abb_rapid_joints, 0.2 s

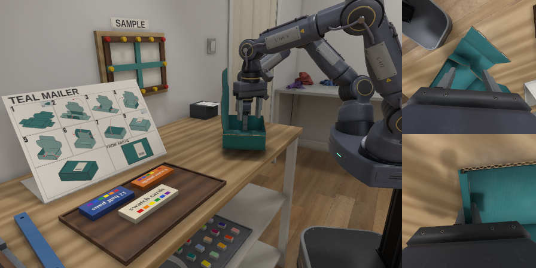R joints -13 47 0 83 -24 56 27, 538 -113 18, 0 0 -100, 0 100 0, 9. L joints -9 34 9 80 -25 73 -32, 521 141 139, 1 -1 -100, 84 54 0, 64. Torso joints 447. Base. Camera 520 1066 380, 18 -93 -32, -98 -18 -2
T_ROB_R: MoveAbsJ [-12.7,47.2,-0.3,82.8,-23.6,56.5,26.5], vmax, fine, tool0;
T_ROB_R: g_MoveTo 9.3;
T_ROB_L: MoveAbsJ [-8.9,34.1,8.5,80.3,-24.8,72.9,-32.2], vmax, fine, tool0;
T_ROB_L: g_MoveTo 64.2;
Set_torso [447.4];
Set_base [0.0,0.0,0.0];

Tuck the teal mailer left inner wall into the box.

T_ROB_R: MoveAbsJ [-12.6,47.7,-0.3,82.9,-23.5,56.1,26.5], vmax, fine, tool0;
T_ROB_R: g_MoveTo 7.8;
T_ROB_L: MoveAbsJ [-8.2,32.7,4.7,80.1,-23.5,73.0,-21.9], vmax, fine, tool0;
Set_base [0.1,0.0,0.0];
